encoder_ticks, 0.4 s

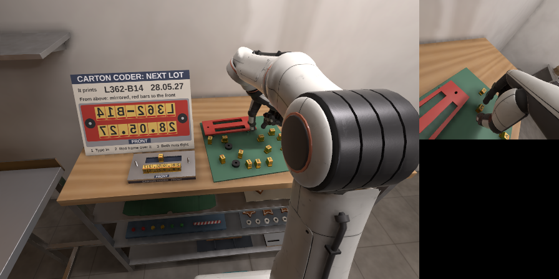R joints -2 12 97 -58 79 67, 624 -93 86, -2 6 -100, 26 -96 -6, 17, tips 29 33 177, 30 80 178, 9 62 105, -14 57 94, -31 56 87. Torso joints 381. Base. Camera 24 151 593, 73 -5 -68, -7 -100 0
2029,2184,3149,1384,2951,2809,17,29,33,177,30,80,178,9,62,105,-14,57,94,-31,56,87,381,0,0,2048

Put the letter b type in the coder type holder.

2098,2271,3054,1351,3002,2838,18,29,33,177,30,81,177,9,61,106,-14,57,94,-31,55,87,381,0,0,2048
